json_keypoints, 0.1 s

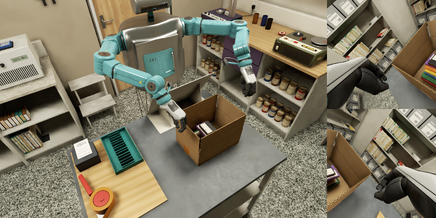R 657 -108 281, 8 3 -100, 93 36 9, 6, tips 15 37 124, 21 58 126, 4 57 125. L 593 294 282, 9 -1 -100, -99 5 -9, 6, tips 15 -36 124, 21 -57 125, 4 -57 125. Base. Camera 1208 -349 972, -69 22 -69, 37 93 -7
{"right": {"points": [646.8, -112.5, 400.9, 644.9, -113.0, 280.2, 668.8, -103.9, 282.6], "thumb": [15.4, 36.8, 124.4], "index": [20.9, 57.5, 125.7], "middle": [4.1, 57.3, 125.0]}, "left": {"points": [582.5, 295.4, 401.3, 580.1, 294.8, 280.6, 606.1, 293.5, 282.9], "thumb": [15.3, -36.2, 124.4], "index": [21.1, -57.2, 125.4], "middle": [4.3, -57.4, 125.5]}, "base": [0.0, 0.0, 0.000]}

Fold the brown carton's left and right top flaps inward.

{"right": {"points": [651.7, -106.2, 370.9, 649.8, -106.8, 250.2, 673.8, -97.6, 252.6], "thumb": [15.5, 36.5, 124.5], "index": [20.9, 57.6, 125.9], "middle": [4.1, 58.0, 125.4]}, "left": {"points": [591.1, 288.5, 370.3, 588.7, 288.0, 249.6, 614.7, 286.7, 251.9], "thumb": [15.4, -36.3, 124.7], "index": [20.7, -57.3, 125.5], "middle": [4.3, -57.4, 125.6]}, "base": [0.0, 0.2, 0.000]}
